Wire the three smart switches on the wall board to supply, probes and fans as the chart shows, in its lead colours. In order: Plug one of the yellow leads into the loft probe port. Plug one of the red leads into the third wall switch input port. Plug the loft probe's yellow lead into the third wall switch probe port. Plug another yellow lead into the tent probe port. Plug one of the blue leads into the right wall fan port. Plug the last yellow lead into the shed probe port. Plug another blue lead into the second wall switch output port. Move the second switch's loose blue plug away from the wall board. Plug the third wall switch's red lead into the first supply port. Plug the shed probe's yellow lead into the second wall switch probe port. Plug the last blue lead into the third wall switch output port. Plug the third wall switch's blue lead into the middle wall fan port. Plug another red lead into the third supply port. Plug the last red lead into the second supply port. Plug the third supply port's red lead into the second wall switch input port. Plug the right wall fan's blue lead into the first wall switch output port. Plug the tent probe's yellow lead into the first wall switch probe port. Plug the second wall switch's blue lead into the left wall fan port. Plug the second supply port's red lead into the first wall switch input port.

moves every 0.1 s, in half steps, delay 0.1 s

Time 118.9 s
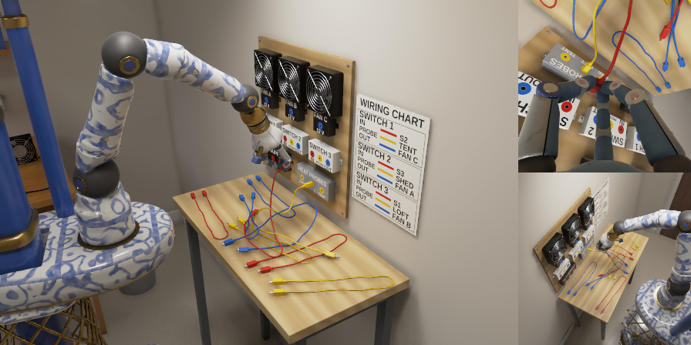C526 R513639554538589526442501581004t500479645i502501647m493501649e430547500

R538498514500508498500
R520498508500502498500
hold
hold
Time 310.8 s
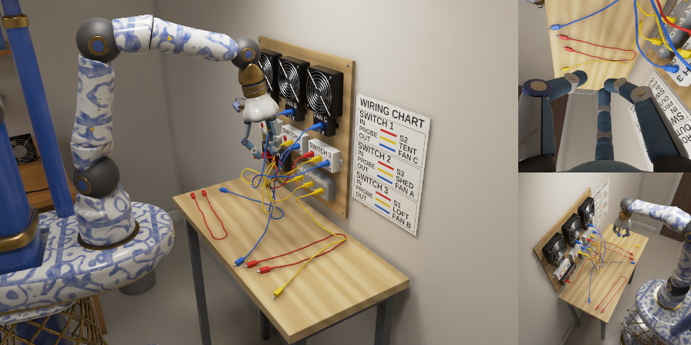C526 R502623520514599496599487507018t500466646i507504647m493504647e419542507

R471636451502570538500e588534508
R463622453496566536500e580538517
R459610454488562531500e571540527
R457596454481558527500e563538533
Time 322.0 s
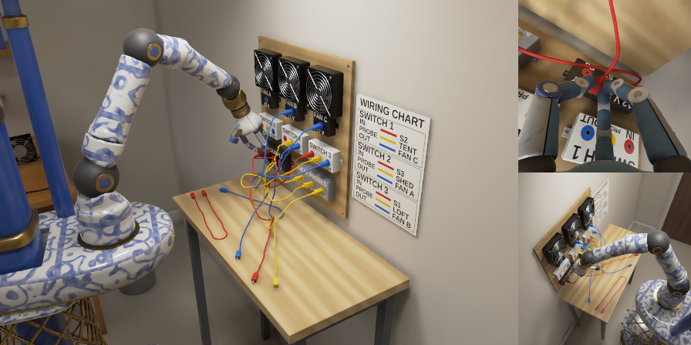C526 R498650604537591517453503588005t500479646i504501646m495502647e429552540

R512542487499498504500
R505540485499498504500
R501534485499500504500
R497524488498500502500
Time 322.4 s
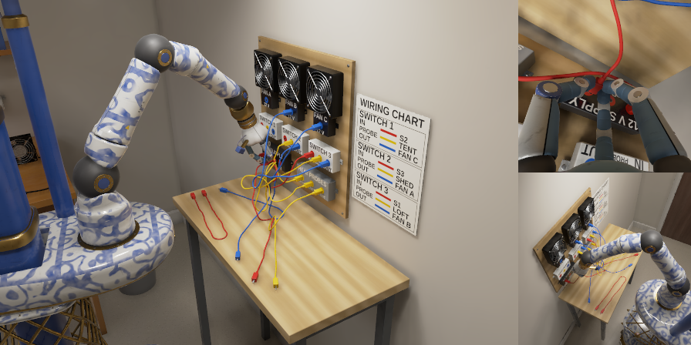C526 R500659601534593516452502588005t500479646i504501646m494502647e433555541

R496512493t500523488
hold
hold
hold
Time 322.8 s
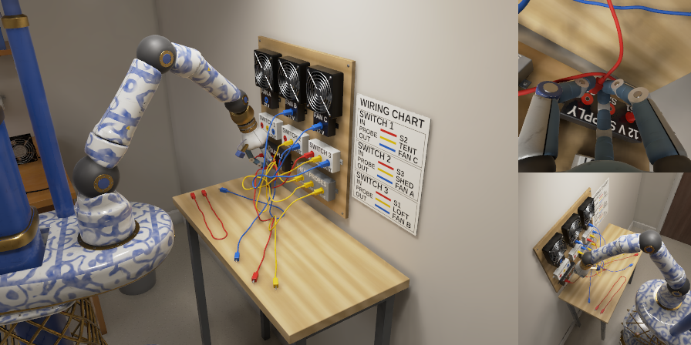C526 R499660600534593516452502588005t500479645i504502646m494502648e434555541

hold
hold
R504498501500498500500
R509494504502496498500
R510496506502496498500
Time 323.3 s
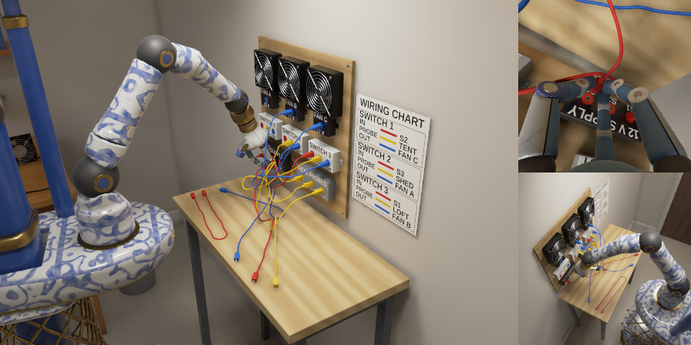C526 R500660601534593516451503587005t500479645i504502646m494502648e434556541

R507498505502496498500
R509498504
R509498504
R509500504
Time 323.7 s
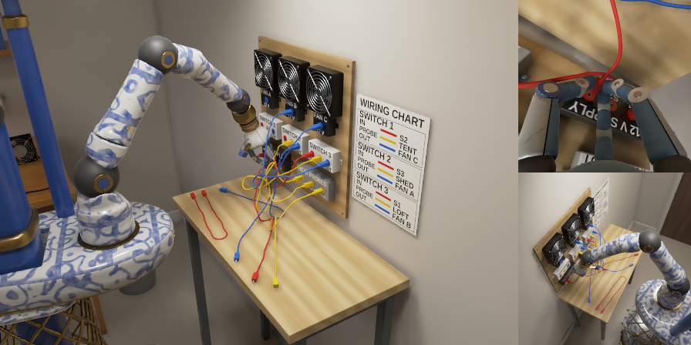C526 R502659602534592518449503586005t500479645i504502646m494502648e435556541

R509500504
R509500502
R509500504
R510500506t500526486i468482470m535481467
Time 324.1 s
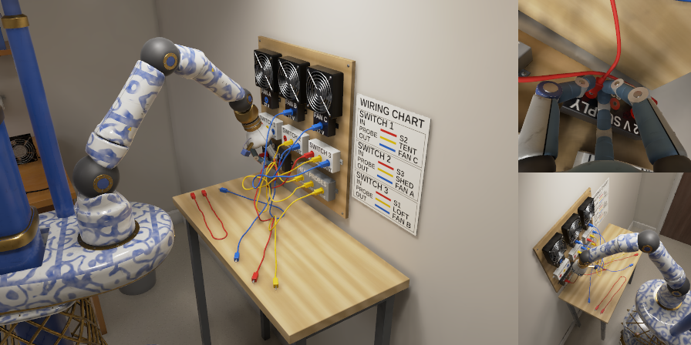C526 R503659603534592517449503586005t500479645i504502646m495502647e436557542

R511500506t500529483i465481464m537480461
R513502505t500531480i462479459m539478456
R516502507m539478457
R518502508t500531481
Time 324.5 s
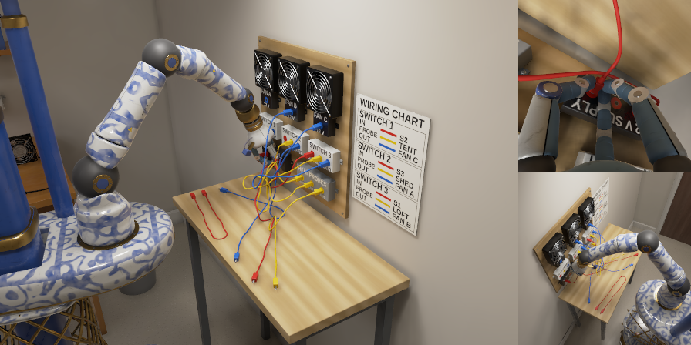C526 R504660603534592517450503586004t500479645i505501646m496502647e437558542

R519502510
R516502509
hold
R510502506
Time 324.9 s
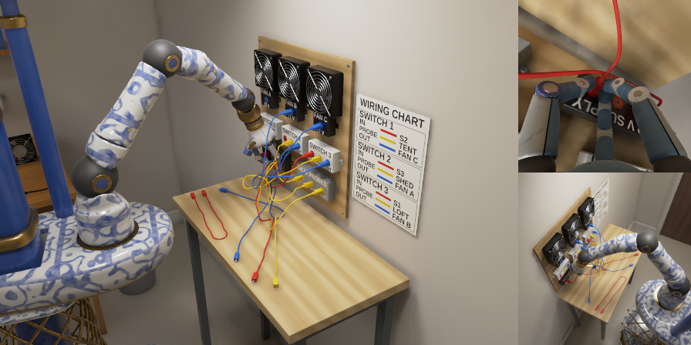C526 R505659603535592517449503586004t500480645i505501646m497502647e437559543

R505502503
R502500502
R500500500
hold
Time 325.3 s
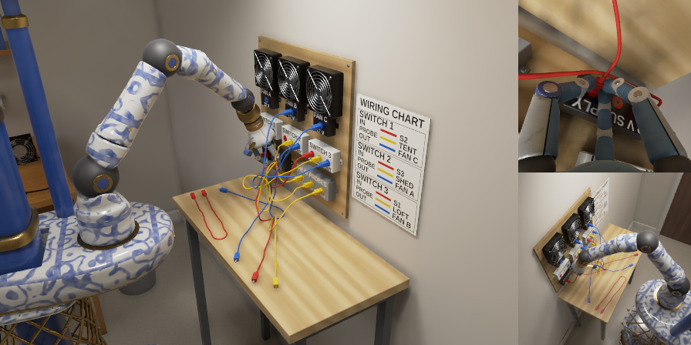C526 R505659603535592518449503586004t500480645i505501646m496502647e437558542

hold
Rt500513493i475487479m525486480
Rt500482499i502503500m501500500
Rt500484498
Rt500485497
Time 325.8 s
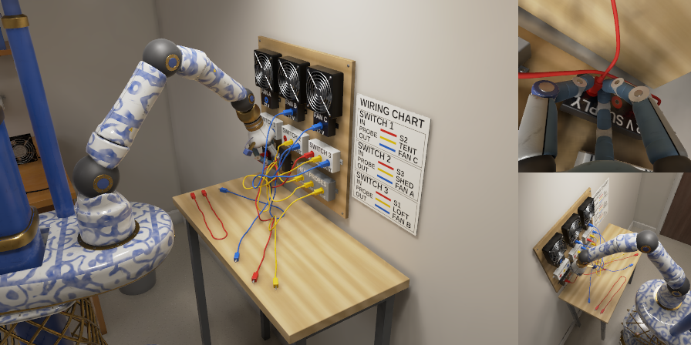C526 R505659604535592518449503586014t500469644i508502647m495502648e437558542

Rt500494500i499502500m502500499
Rt500502502m502498498
Rt500505503m503496497
Rt500506501m503495496
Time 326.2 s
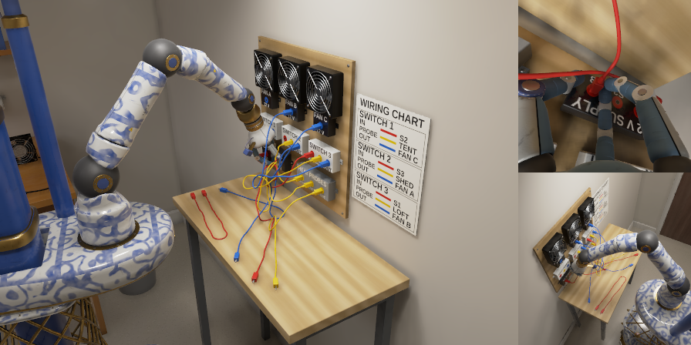C526 R505659604535592518449502586017t500465645i509504647m496503648e437558542

Rm503494496
Rt500502500m503493497
hold
Rm503494498
R500496498m503494499
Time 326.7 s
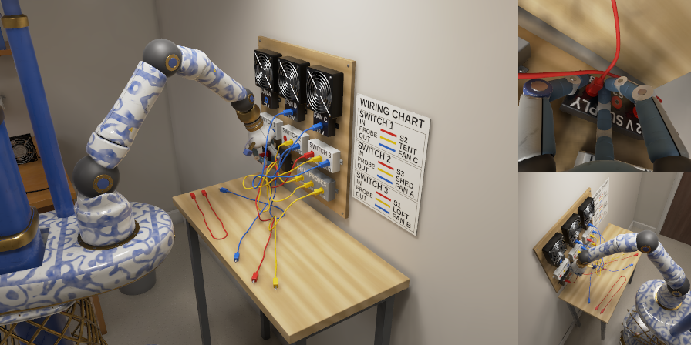C526 R505660604535592518449502586014t500469645i509504647m496501647e437558542

R493480495m503495499
R484464491m503496499
R463454488502496498500m503497498
R440456488502490498500t500499500m500502499
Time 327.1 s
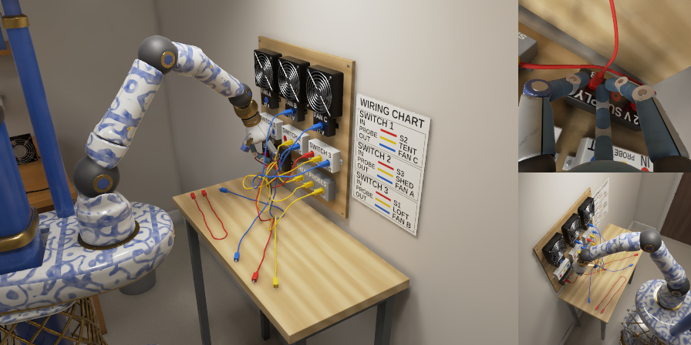C526 R501653602535592519448502586014t500469645i509504647m497498647e432553539

R425468496500480500500t500498501m498505499
R421480505500470500500m497505500
R424488508500464500500t500498501m498504500
R428494507500464500500m499503500
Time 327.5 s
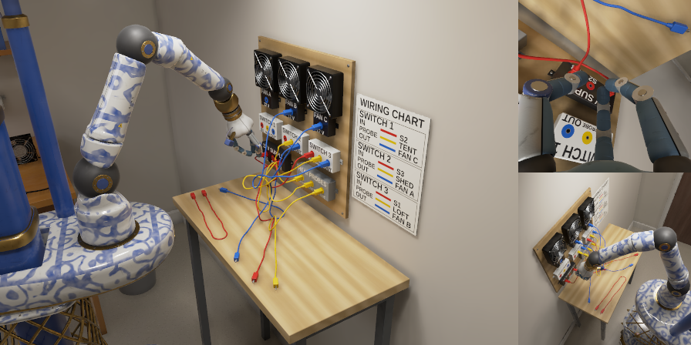C526 R484648602532591526432503573017t500467646i508505647m494502647e423547532

R431502505500464500500m499502500
R437506501500464500500
R441512501502464500500
R445518500502464500500
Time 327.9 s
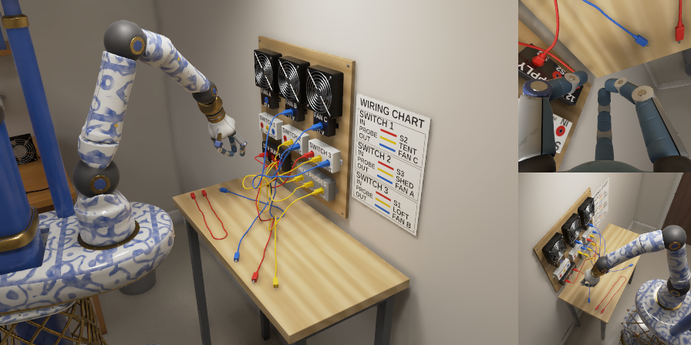C526 R469649603525591534415504552018t500466646i508504647m493504647e419544527

R447524501502464500500
R449528501502464502500e512502491
R453532498500464502500
R456534495500464500500
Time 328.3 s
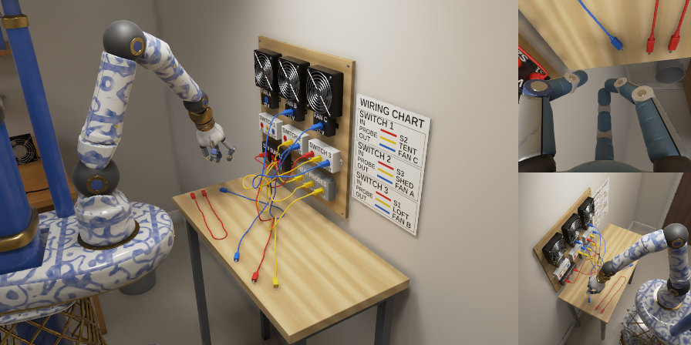C526 R458655603515590540404504527018t500466646i508504647m492504647e421544524

R460534494502464500500
R461536492502464502500
R465544491502464502500
R467552491502464502500
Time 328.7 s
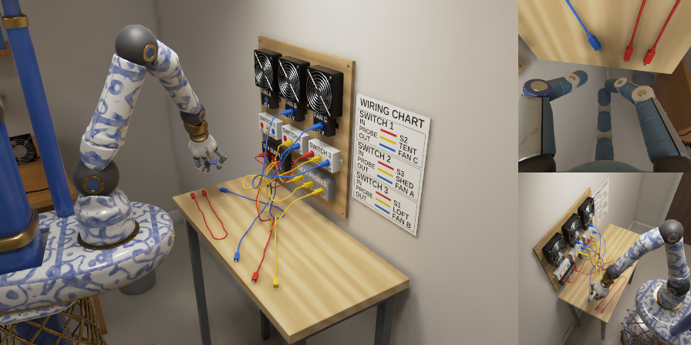C526 R449664601504590544400504500018t500466646i508504647m492504647e430548522

R472554492502468502500
R474554491502470500500
R480546492502476500500
R487534495500482500500
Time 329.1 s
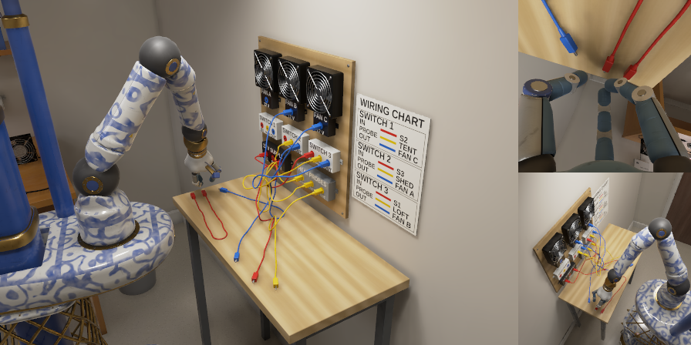C526 R443676600493589545403504478018t500466646i508504647m492504647e442555523

R493520497500490500500
hold
hold
R502498498
hold
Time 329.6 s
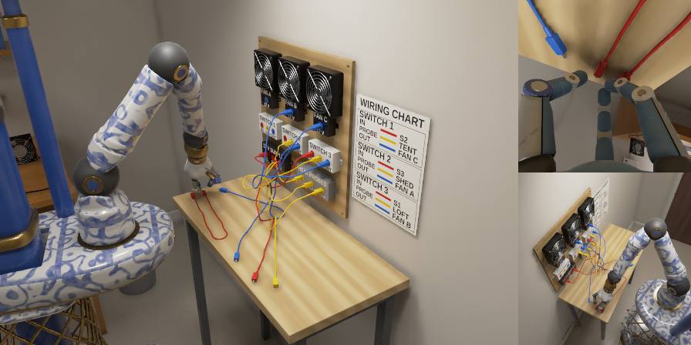C526 R442678599491589544404504473018t500466646i508504647m492504647e444557523

hold
R500514500500498500500
R500528500500494500500
R500530500500494500500
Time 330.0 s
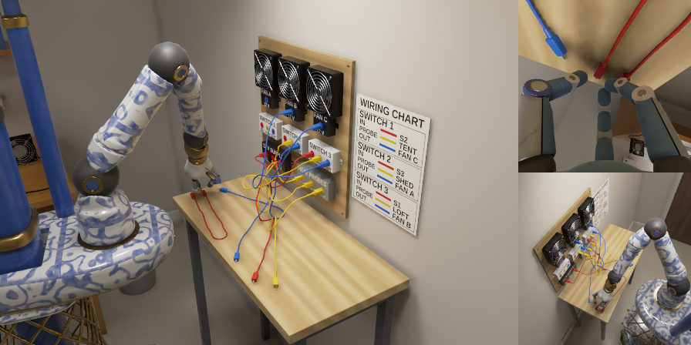C526 R442680599491589544404504472018t500466646i508504647m492504647e446559525

R500526500500496500500
R500518500
R500510500
hold
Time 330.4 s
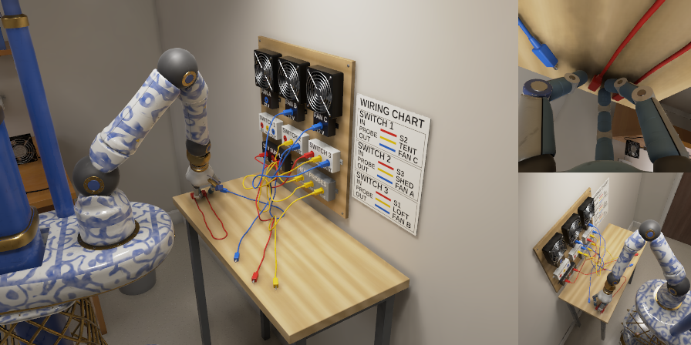C526 R442685599490589544405504469017t500466646i506504646m492504647e449561527

R500504500i502501501
Ri503501502
Ri505502503
Ri507503504
Ri509504505
Rt500502500i500500501m504499499
R500504500t500504500i498499501m505498499
R500506500t500504500
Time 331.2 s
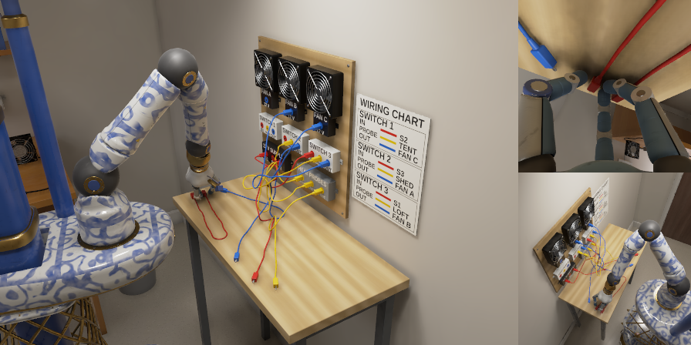C526 R442685599490589544405504470016t500467646i505503646m492504647e449561527

Rt500504500
Rt500504500
Rt500504500
Rt500505500
